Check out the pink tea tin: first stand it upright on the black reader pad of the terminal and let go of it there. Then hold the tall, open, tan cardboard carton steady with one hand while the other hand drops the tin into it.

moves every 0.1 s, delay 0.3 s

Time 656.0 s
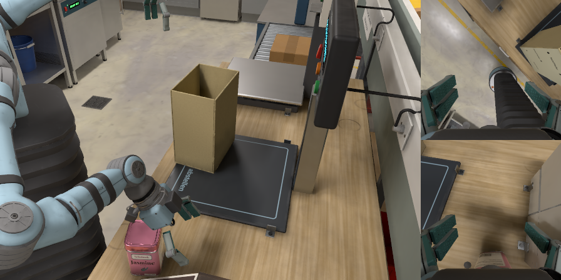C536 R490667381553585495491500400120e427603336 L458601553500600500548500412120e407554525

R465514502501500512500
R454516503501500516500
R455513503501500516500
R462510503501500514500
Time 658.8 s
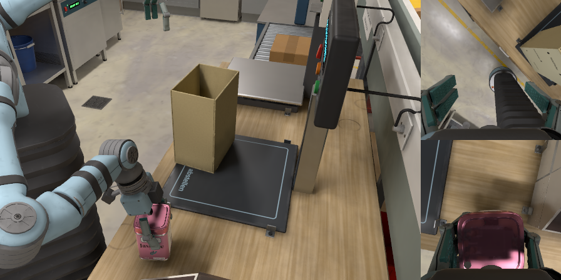C536 R472667388527596497491500400079e429605337 L458601553500600500548500412120e407554524

R540495530503493500500
R543496533503491499500
R543497534502490499500
R543498535502488499500
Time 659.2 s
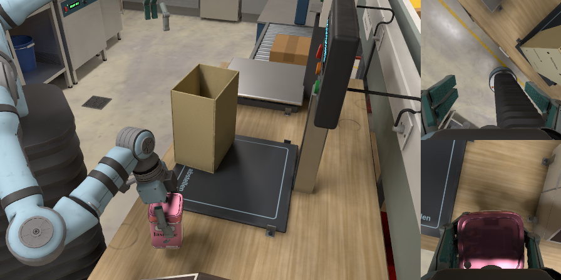C536 R481662395526597500495501400079e431622349 L458601553500600500548500412120e407554524

R542500536502485499500
R541501537501484498500
R538501537500484497500
R535501540499482497500
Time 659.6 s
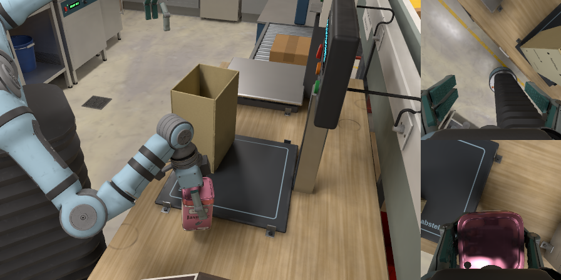C536 R499662409523597507509505401079e441633374 L459601553500600500548500412120e407554524

R531500542499482497500
R528500544499482496500
R523500543499483496500
R519501539499485496500
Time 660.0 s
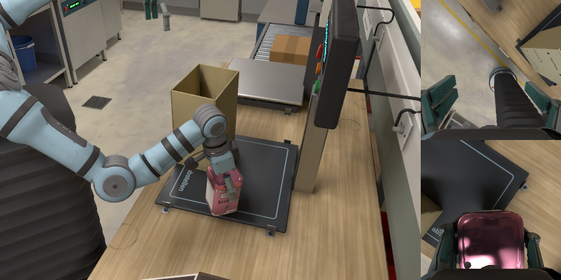C536 R515663424520597513533505406079e451629396 L459601553500600500548500412120e407554524

R514502530499488496500
R511504522499491496500
R506509513500494497500
R503514506
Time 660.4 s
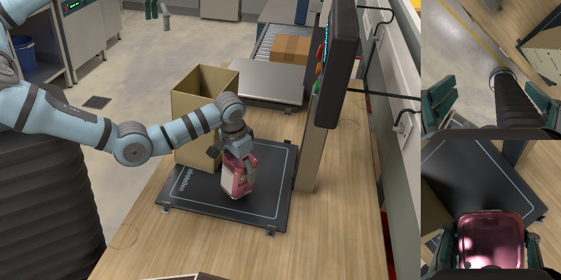C536 R525664442520597516555502417079e458619412 L459601553500600500548500412120e407554524

R501515501
R500512499
R500506499
hold
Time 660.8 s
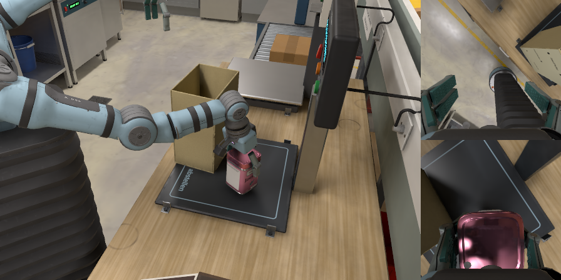C536 R528668449521596517563500423079e460613418 L459601553500600500548500412120e407554524

hold
R499499499
hold
hold
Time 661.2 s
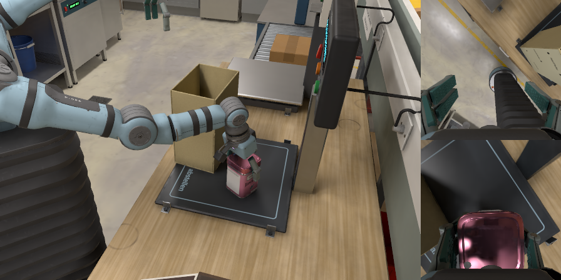C536 R529672449522596517563500422079e460613418 L459601553500600500548500412120e407554524

R500500500500500500540
hold
R499499500
hold
hold
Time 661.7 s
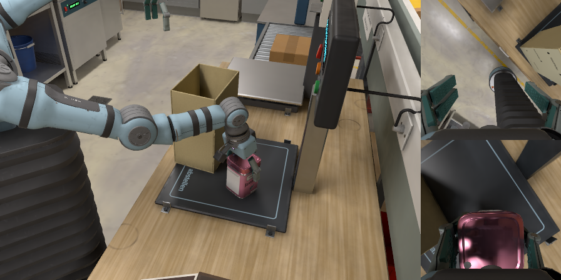C536 R529672448522596517563500422084e460613418 L459601553500600500548500412120e407554524

hold
hold
hold
R498492498
R497482497
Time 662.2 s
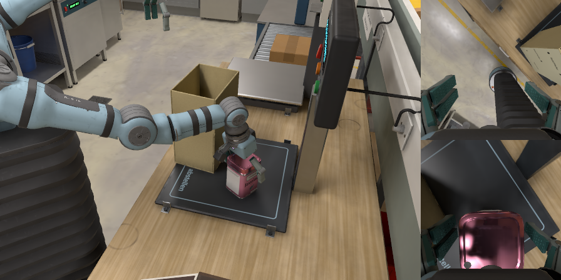C536 R528671448522596517563500422120e460613418 L458601553500600500548500412120e407554524

R494472495
R492464493
R492460490500499501500
R494458489499498502500
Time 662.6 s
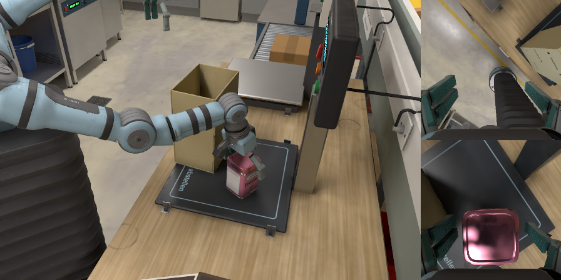C536 R528667448522596517563500422120e459615417 L458601553500600500548500412120e407554524

R494458491498496503500
R494462496497494504500
R496478500497495504500
R499493502497496503500
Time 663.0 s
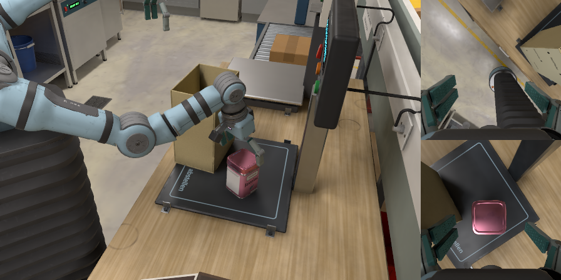C536 R525650444521596517564500424120e459616414 L458601553500600500548500412120e407554524

R500501502
hold
hold
hold
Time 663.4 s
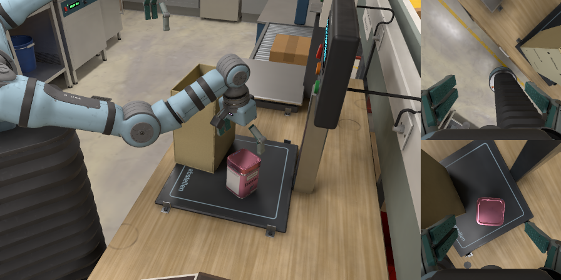C536 R524643444516598515569500428120e462610415 L458601553500600500548500412120e407554524

L501500499
L507502498500503497500
L518507495499508493500
L529511491499514489500e510525500
L539514486499519485500e512540499
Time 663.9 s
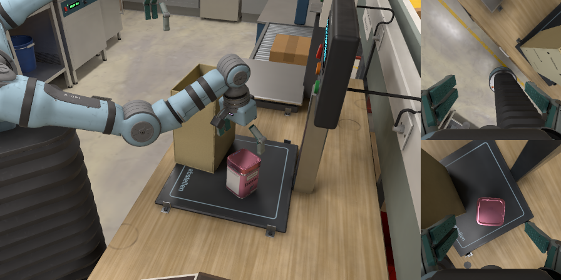C536 R524643444516598515570500428120e462609416 L459601553500600500548500412120e407555525

L545516479500523482500
L547516472500527478500
L542514466500528476500
L536511462500528475500
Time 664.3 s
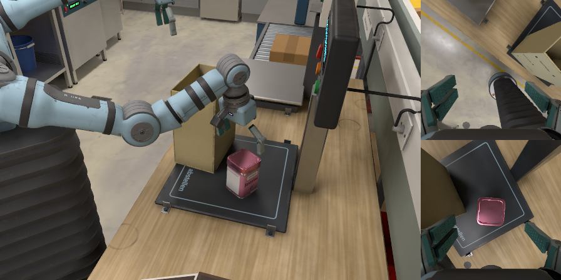C536 R523643444516598515570500428120e462610416 L469605549513599497531493405120e410564524

L526507462501525476500
L517503464501522478500
L510501470501517481500
L505500479500512486500
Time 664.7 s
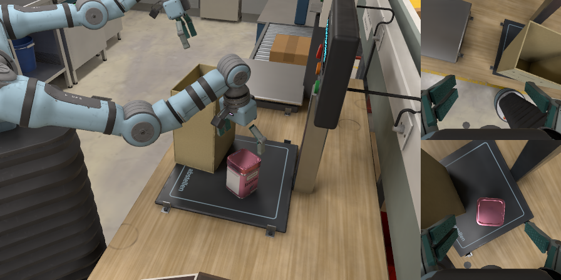C536 R524643444516598515570500428120e462609416 L486611536540591488490491401120e413584521

L502500488500507492500
hold
L500500499
hold
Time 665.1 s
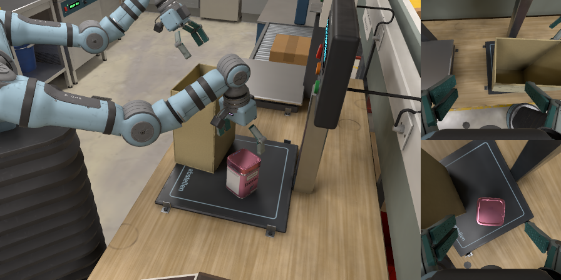C536 R524643444516598515570500428120e462609416 L492611524558578477464500407120e412600517

hold
R502515502500503500500 L509512496499501500460
R504532505500505500500 L519525491499501500460
R506541507500504500500 L524532489500500500460
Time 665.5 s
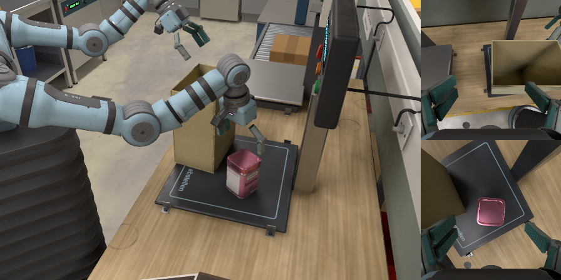C536 R524643444516598515570500428120e462609416 L492612523559577476462500408120e412601516

R507539506 L523530490501500500460
R506531505501501499500 L519524492500500499460
R504522504 L513518494500499499469
R502510502 L506508497
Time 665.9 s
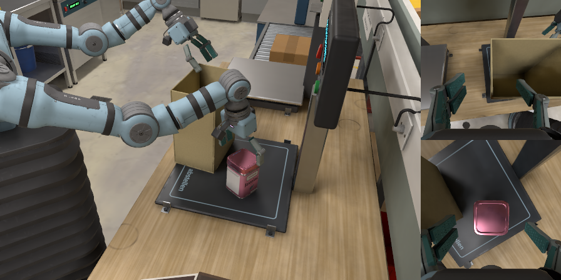C536 R525655446516598514566500425120e461611417 L499622519559577474461499408085e413600514

R500503501500500499500
hold
R500500500500500500460 L500500500500500500460
R500500500500500500460 L501500500500500500460
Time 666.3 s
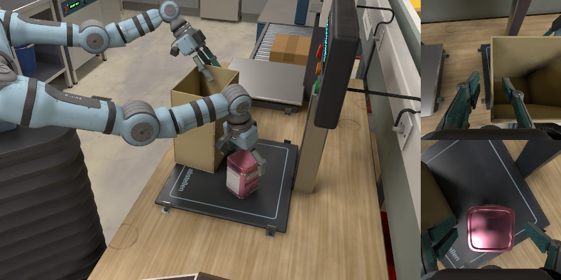C536 R527664447516598514565500424120e461611418 L504628517559577474461499408044e414597513

R500500500500500500460 L500500500500500500464
R500500500500500500460
R500499500500500500460
R500499500500500500490
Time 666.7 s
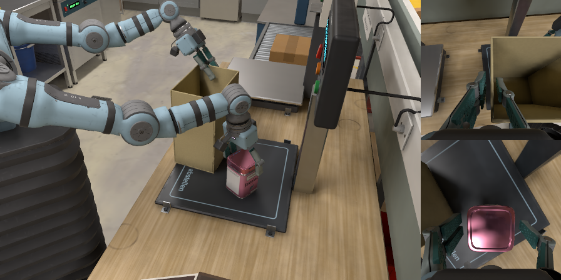C536 R527664447516598514565500424095e461611418 L504628517559577475461499408010e415596512

R500499500500500500490 L500500500
R500495500500500500490
R500489500
R500484500
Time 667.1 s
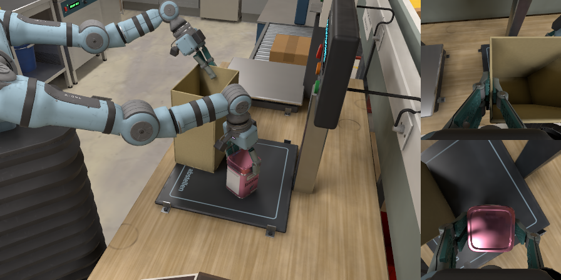C536 R527664447516598514565500424080e461611418 L504628517559577475461499408003e414597512

R499483500
R499488500
hold
hold
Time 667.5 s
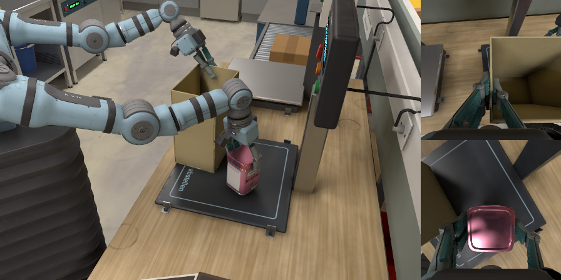C536 R527659447517598514565500424080e461610418 L504628517559577475461499408003e415597513

hold
R500485501500499499500
R501469502501497498500
R504455506503492496500
R506448510505487494500
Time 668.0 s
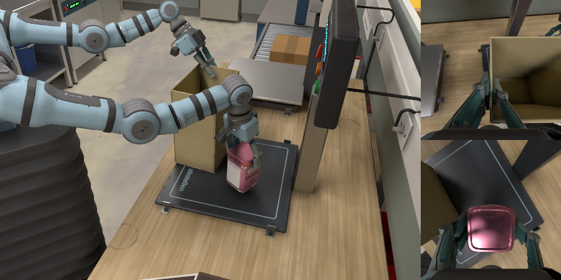C536 R527657447516598514565500424080e462609418 L504628517559577475461499408003e415597512

R507446513506484492500
R508445514506483492500
R506446514507484492500
R502445515507484493500
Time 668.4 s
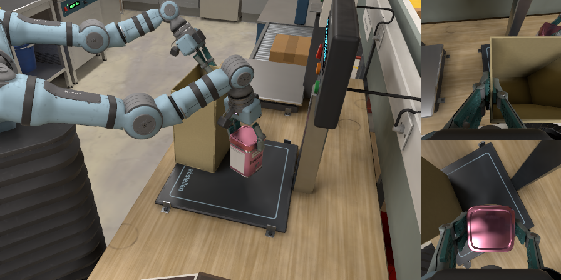C536 R528641449520596520573499432080e463605418 L504628517559577475461499408003e415597512

R498446515507483494500
R495445517507482496500
R491446517508483497500
R486448518508483497500
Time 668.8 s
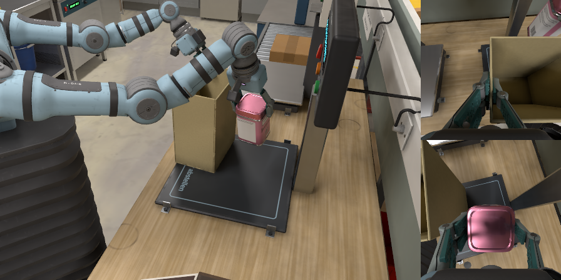C536 R531619455524591533587496450080e466595418 L504628517559577475461499408003e415597513

R481454520507483498500
R478464524506483499500
R474475528506482500500
R471487530506482501500
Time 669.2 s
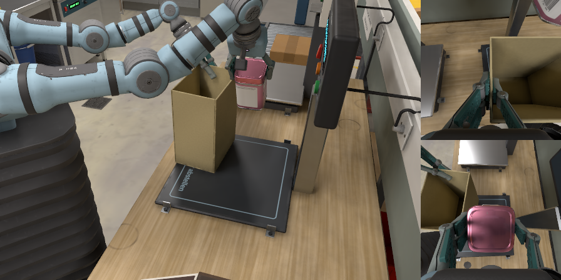C536 R527597462517586548596495473080e468579419 L504628517559577475461499408003e415597513

R470497533505482502500
R470505533504483502500
R474509528503487502500
R480510520502491502500
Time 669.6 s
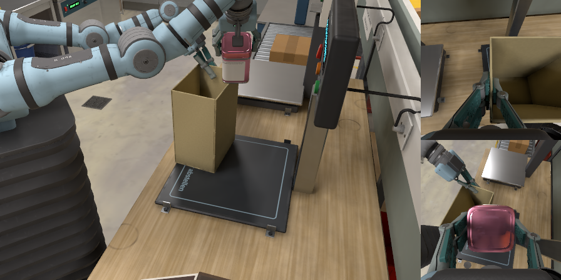C536 R517586473504581558600496498080e466571423 L504628517559577475461499408003e415597512

R489506510502495501500
R496502503
hold
hold
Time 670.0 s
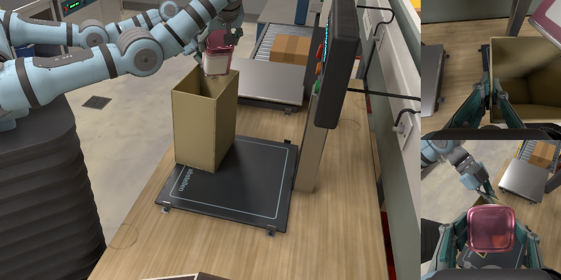C536 R506589485490579560598499518080e464573428 L504628517559577474461499408003e415597512

R497509507496501499500
R493518515491502497500
R492527520489503495500
R492530519489503495500
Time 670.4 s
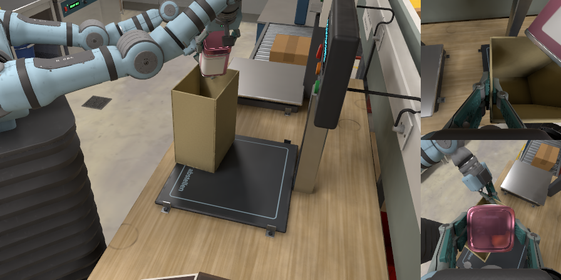C536 R505590486489578561598498519080e464575429 L504628517559577475461499408003e415597513

R493535516489502496500
R495536512490502496500
R497536508492502496500
R498538505493501496500
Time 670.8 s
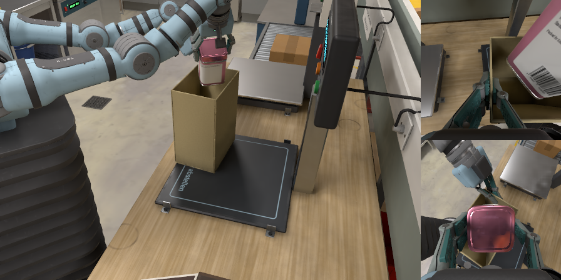C536 R503600492496587550599495516080e460579437 L504628517559577475461499408003e415597512

R499538503494501497500
R499539502494501497500
R499538501496501498500
R499539500497500498500
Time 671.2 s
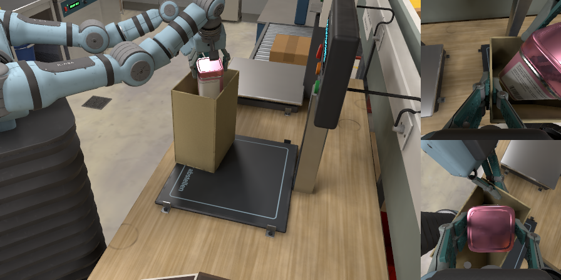C536 R502616496502593538599491515080e456587442 L504628517559577475461499408003e414597512

R500538499497500498500
R500537499
R500537498498500499500
R500534498499500499500
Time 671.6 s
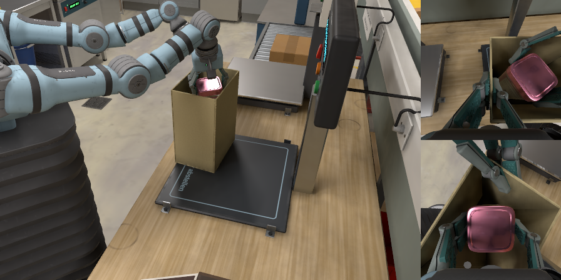C536 R501633497506595532598489514080e453596444 L504628517559577475461499408003e415597512

R500529499
R500524500500501499500
R499518499
R499513500500500499500
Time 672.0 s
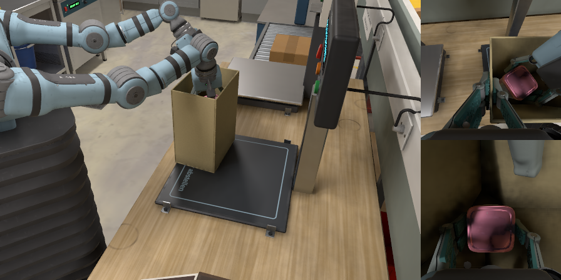C536 R502648497507596529598488515080e451603443 L504628517559577475461499408003e415597513

hold
R500501500
hold
hold
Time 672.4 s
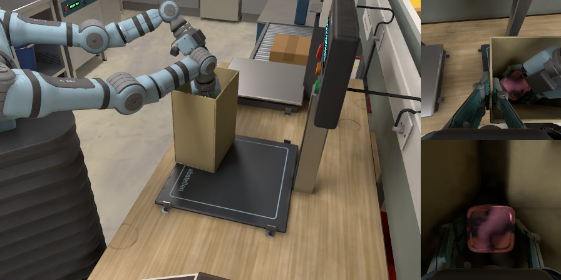C536 R502657497509595528598487514080e449606443 L504628517559577475461499408003e415597513

R500500499500500500512
hold
R499499500
hold
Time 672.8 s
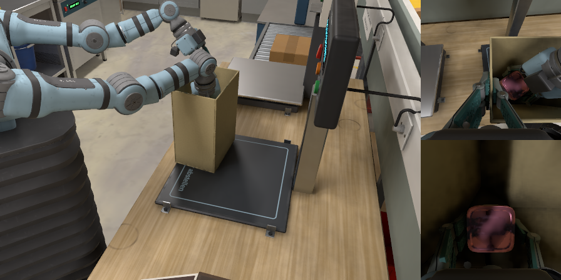C536 R502658497509595528598487514080e449606443 L504628517559577475461499408003e415597513

hold
hold
R500488500
R500475500
R500463500501500501500
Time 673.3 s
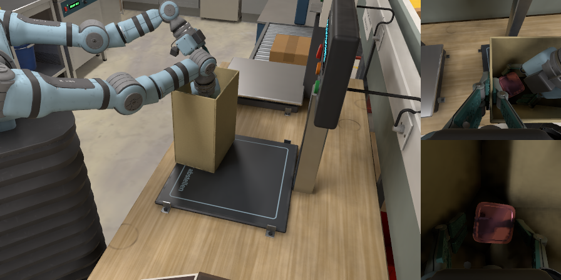C536 R502657497509595528598487514092e449606443 L504628517559576474461499408003e415597513

R499458501
R499455501501500502500
R499456501502500502500
R500454500503499503500
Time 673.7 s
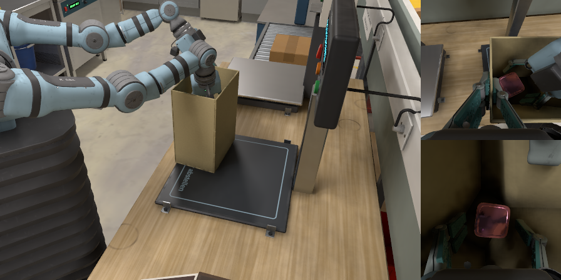C536 R502649497509595529598487514092e450604443 L504628517559576474461499408003e415597513

R499454500504499503500 L500500500501500500538
R500455498505499503500
R500455496506499503500
R502452494507499504500
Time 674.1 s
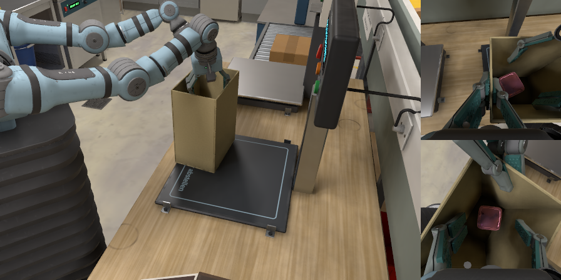C536 R501630497506595532598489514092e453595444 L504628517559576474461499408003e415597513

R503453491507500504482
R507469488507505503500
R510488487507510502465 L498498500
R512504487508514502500 L491488503499500500500
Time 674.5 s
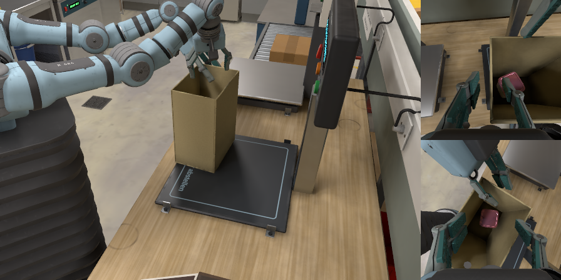C536 R502611496502592539599492515092e456585442 L504628517559577475461500408044e415597512

R511512485509516502500 L483477508
R509514483510517502500 L474466512
R506513480509517501500 L468460513
R504512475508517501500 L466458513
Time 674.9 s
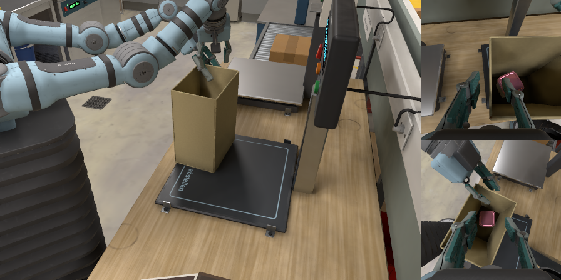C536 R505604491504587548600494502056e460586437 L503626518559577475461500408044e414598513

R503513471507516501500 L467458513499501501540
R502512473506513501500 L471463512499501501540
R501511477505511501500 L477470510500501501540
R500507487 L487483505500501501540
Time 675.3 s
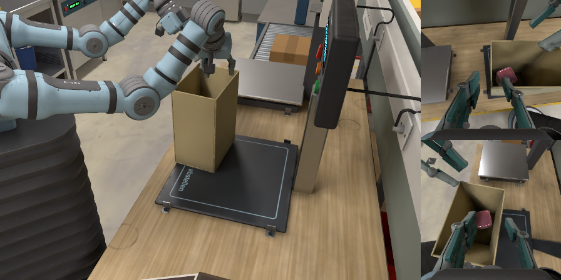C536 R509609482516580557597497476056e460603429 L491611523560576475462500408044e412602517

R500503495500502500500 L496494502499501501540
L500499501499501501526
L500500501
hold
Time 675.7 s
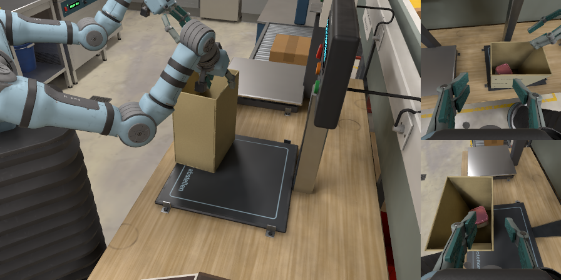C536 R509613473525576560592500461056e459614420 L481598527560576475461500408094e410598522

hold
hold
hold
R505512510
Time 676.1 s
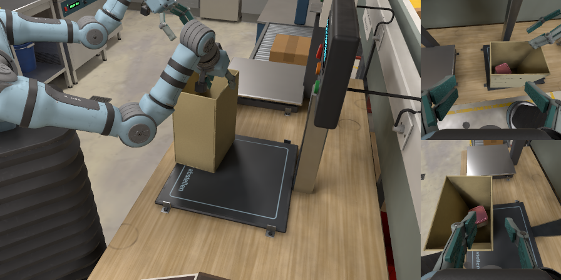C536 R509613473525577559592499461056e459614421 L481598527559576474461499408120e410597523

R510525520
R512531525
R511531525500500500500
R508525520
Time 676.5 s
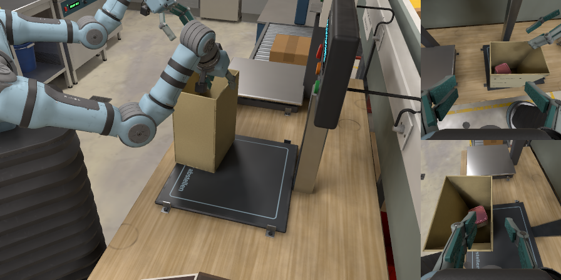C536 R510615474525577559592500461056e458614421 L481598527559576474461499408120e410597523

R505518514
R502510506
hold
hold
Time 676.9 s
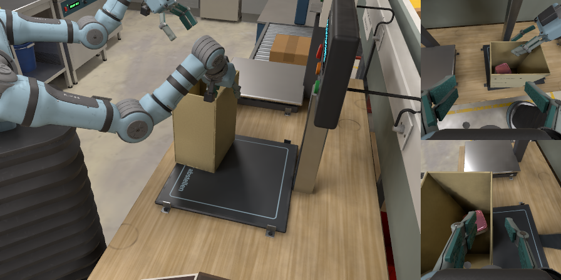C536 R514627484524577559593500462056e455615426 L481598527559577474461499408120e410597523

R500499501500500500460
R500500501500500500460
R500500500500500500460
R500500500500500500460
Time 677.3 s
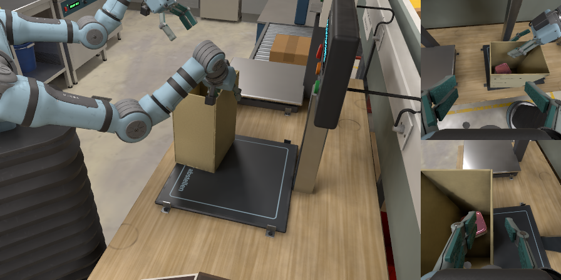C536 R515630486525577559592500462056e455615427 L481598527559576474461499408120e410597523

R500499500500500500468
hold
hold
R499500500
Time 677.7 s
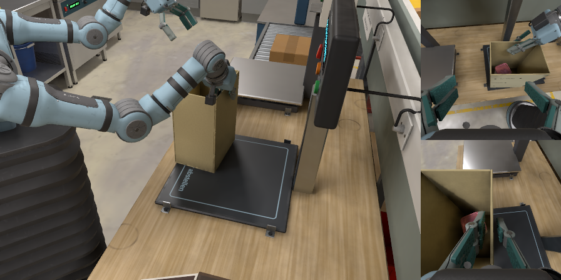C536 R515630486524577559592500462016e455615427 L481598527559576474461499408120e410597523

R499499500
R499495500
R499490500
R499484500
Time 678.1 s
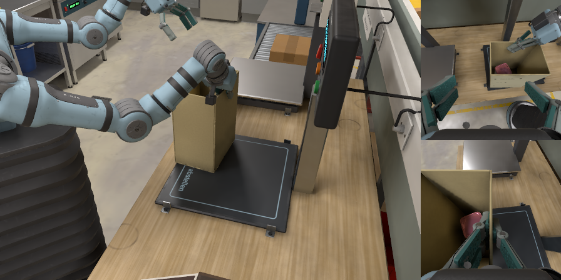C536 R515630486525577559592500462003e455615427 L481598527559577474461499408120e410597523

R499482500
R500486499
hold
R499498499
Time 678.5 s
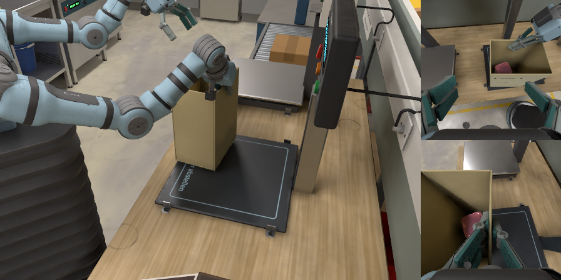C536 R515626486525577558592500462003e455614428 L481598527559577474461499408120e410597523

hold
R499498498
R502494490501503501500
R505491478501506500500
R508495463500510500500
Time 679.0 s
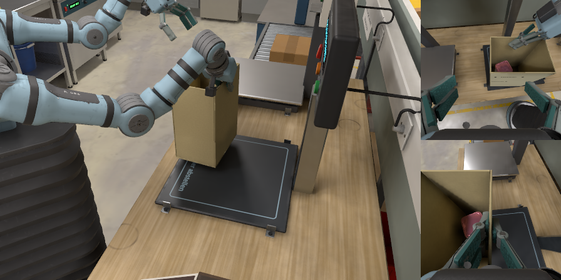C536 R515624486525577559592499462003e456612428 L481598527559577474461499408120e410597523

R511501450500514500500
R513503445500516500500
R513501443500516500500
R512500442499516501500
